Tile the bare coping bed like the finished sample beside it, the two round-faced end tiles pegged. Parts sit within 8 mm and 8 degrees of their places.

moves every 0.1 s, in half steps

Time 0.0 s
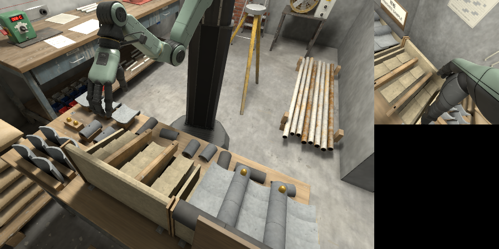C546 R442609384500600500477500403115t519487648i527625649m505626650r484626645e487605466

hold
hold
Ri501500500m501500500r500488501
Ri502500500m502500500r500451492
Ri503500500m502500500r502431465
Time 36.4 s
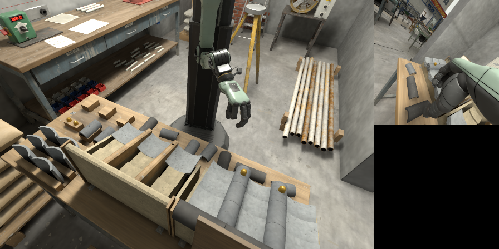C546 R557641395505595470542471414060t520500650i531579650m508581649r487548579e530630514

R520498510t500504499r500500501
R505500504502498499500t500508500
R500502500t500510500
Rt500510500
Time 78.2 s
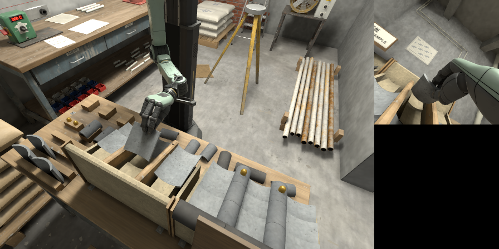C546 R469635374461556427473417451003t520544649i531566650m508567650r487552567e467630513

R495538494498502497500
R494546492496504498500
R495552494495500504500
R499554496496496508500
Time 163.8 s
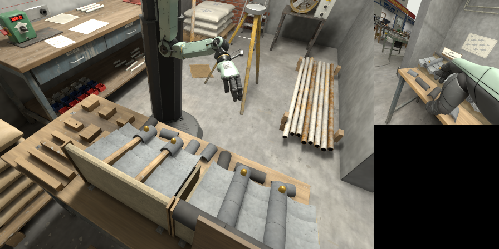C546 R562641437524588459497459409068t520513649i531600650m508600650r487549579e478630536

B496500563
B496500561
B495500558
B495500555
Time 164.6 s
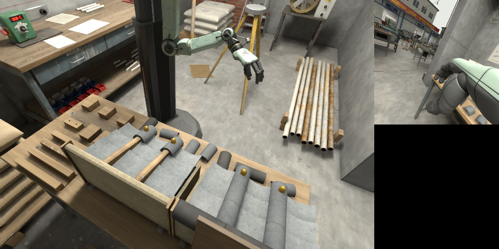C546 R594642477536588470528459413068t520513649i531600650m508600650r487549579e482630540

B497500535
R497500500 B497500530
R499500498 B498500525
B498500519
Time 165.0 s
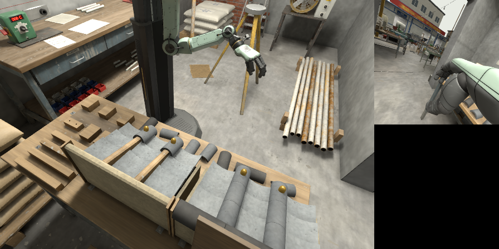C546 R600641488539588473536459416068t520513649i531600650m508600650r487549579e482630542

B499500514
R499500498 B499500509
B500500504
B504500502
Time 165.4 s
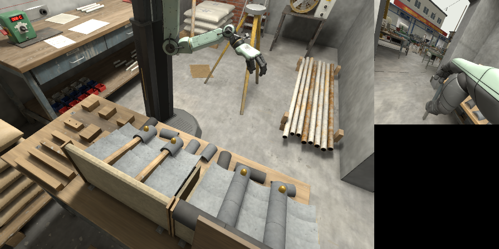C546 R601641491540588474538459417068t520513649i531600650m508600650r487549579e482630543

B514500504
B525500507
B535500510
B544500512
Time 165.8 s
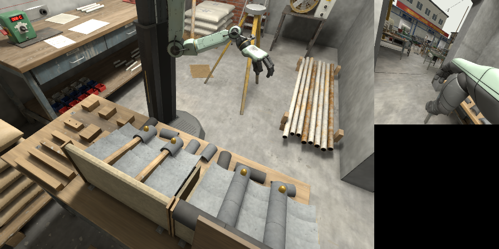C546 R609641488540588475540458418068t520513649i531600650m508600650r487549579e490630536

B551501515
B555501517
B556501516
B556501516
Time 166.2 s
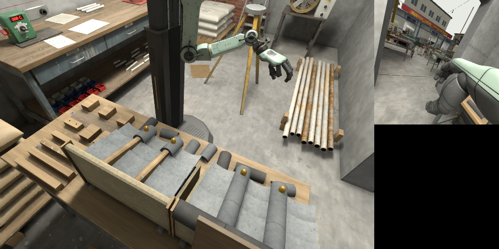C546 R633642478542588477544459420068t520513649i531600650m508600650r487549579e508630521

B554501517
B548500515
B541500512
B532500511
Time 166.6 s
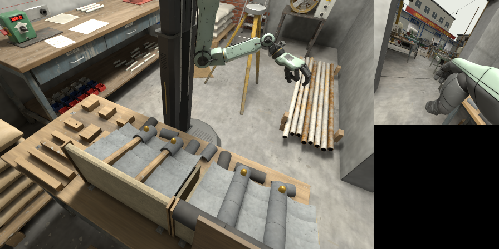C546 R650642471542588479547459422068t520513649i531600650m508600650r487549579e526630508

B521500508
B510500504
hold
hold
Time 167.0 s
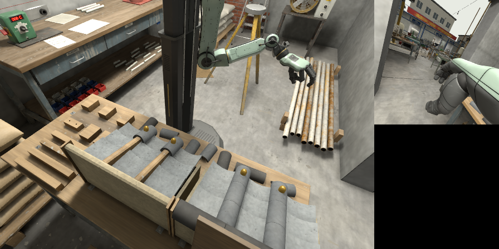C546 R655642470543588480548459423068t520513649i531600650m508600650r487549579e531630505

hold
hold
hold
hold
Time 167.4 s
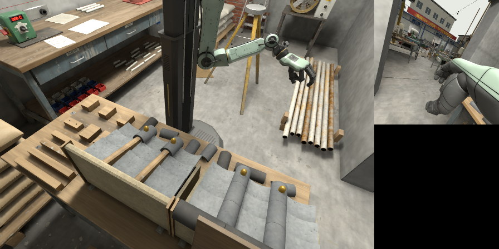C546 R655642470543588480548459423068t520513649i531600650m508600650r487549579e531630505

hold
R493502488
R488508469501502502500
R477516445505508504500
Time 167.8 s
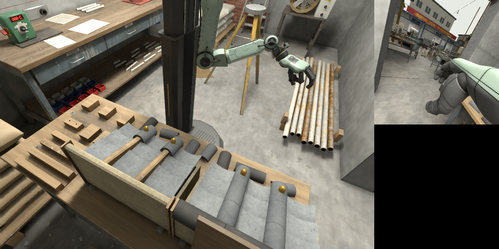C546 R653643465542589480548460422068t520513649i531600650m508600650r487549579e530630505

R469522426506514505500
R465526414506516505500
R463526408508518507500
R462526407508518507500
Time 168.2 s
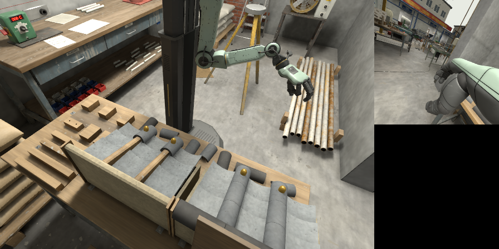C546 R645649446535592481540467414068t520513649i531600650m508600650r487549579e530630506

R463526408506518508500
R463526408506518508500
R462526407508518507500
R462526407509518509500
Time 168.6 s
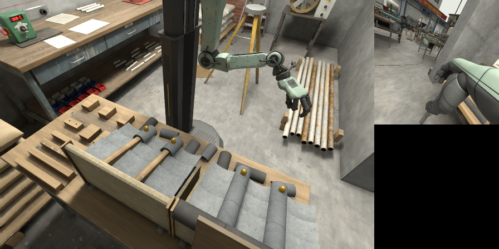C546 R637655426528595483530475408068t520513649i531600650m508600650r487549579e535630505

R464526407507518510500
R463526408506518508500
R462526407506518508500
R462526407506518508500
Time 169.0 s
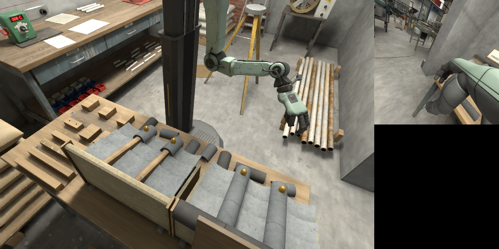C546 R628661405520597486519482403068t520513649i531600650m508600650r487549579e543630499

R464526407506518508500
R464528407506518508500
R463528408506518508500
R463528408506518508500
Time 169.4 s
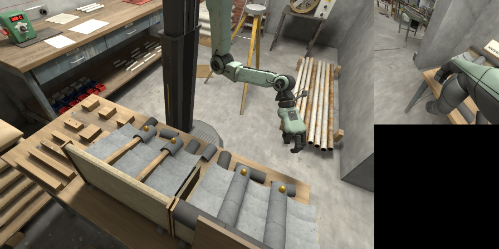C546 R619667385513599490506489401068t520513649i531600650m508600650r487549579e550628488

R463528406506518508500
R464528407506518508500
R463530408506518508500
R463530408506516508500
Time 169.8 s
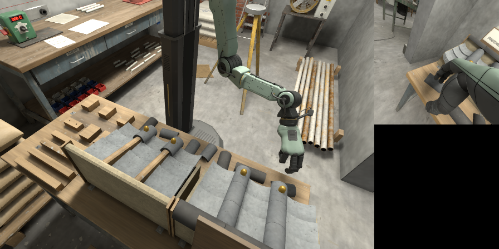C546 R611674365506600495494495400068t520513649i531600650m508600650r487549579e557623473

R466530409506516508500
R468528415505516506500
R471526422505514506500
R475520439504512505500
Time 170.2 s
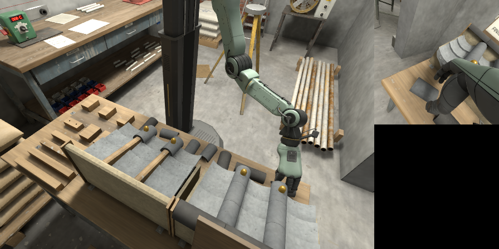C546 R604681347501600500483500401067t520513649i531600650m509597650r487549579e563613455

R483514456502508503500
R485504469
R483498477m498508500
R483496480502504496500m498510500
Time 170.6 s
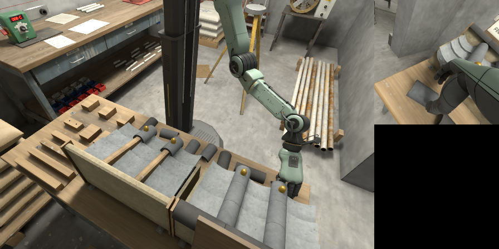C546 R604683344498600498482498402066t520513649i531600650m509596650r487549579e565609450

R482494486m498510500
R483494487t500501500i500499500m498503500
R498500494507502492500t500505500i500496500m498496500
R518512501507500490500i500495500m499495500
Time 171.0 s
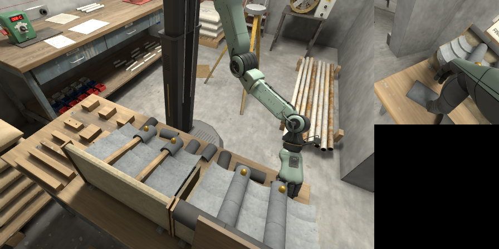C546 R603683344497600498482497402064t520514649i531598650m509597650r487549579e566609449

R522526506t500505500i500495500m499495500
R518538507t500504500i500495500m500495500
R514530505502498496500t500504500i500495500m500495500
R509520506t499504500i500495500m500495500
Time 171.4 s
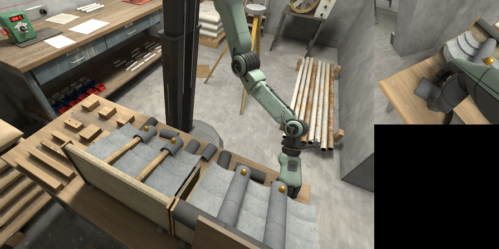C546 R607690345501600500483500402051t520520649i531591650m508589650r487549579e567607447

R504512502t500498500i500495500m500495500
R500504500502500499500t500497500i500495500m500499500
Ri500496500
R500502500t500501500i500501500m500499500
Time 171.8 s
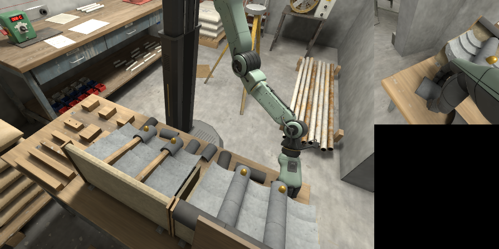C546 R607691345501600501483501401050t519518649i531586650m508587650r487549579e568606447

R500500500t500510499i500498500m500496499r500500499
R497500500t501517498i499494499m500492498r500500496
Rt501520497i499491498m500490497
R499500498i499491498r500500496
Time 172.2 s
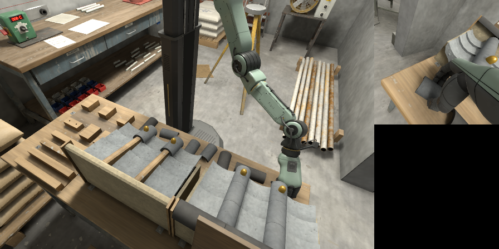C546 R607691345501600501483501401046t520521649i531586650m508586650r487549576e568606447

R498502497t501520497i499490498m499489497r500500497
Rr500500497
Rr500501497
hold
